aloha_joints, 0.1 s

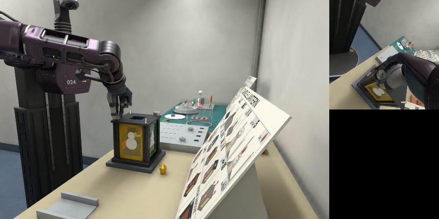R joints 99 44 -106 95 134 -69 -78, 440 -98 136, -2 2 -100, -46 89 2, 27, tips 12 19 104, 20 59 105, 5 59 105, -8 34 55, -18 34 49. Torso joints 642. Base. Camera 900 -563 287, -51 84 -20, 85 52 2
[1.735, 0.772, -1.850, 1.663, 2.340, -1.202, -1.368, 0.33, 0.012, 0.019, 0.104, 0.020, 0.059, 0.105, 0.005, 0.059, 0.105, -0.008, 0.034, 0.055, -0.018, 0.034, 0.049, 0.642, 0.000, 0.000, 0.000]

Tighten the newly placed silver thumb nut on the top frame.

[1.715, 0.739, -1.828, 1.617, 2.349, -1.289, -1.469, 0.33, 0.012, 0.019, 0.104, 0.020, 0.059, 0.105, 0.005, 0.059, 0.105, -0.008, 0.034, 0.054, -0.018, 0.033, 0.050, 0.642, 0.000, 0.000, 0.000]
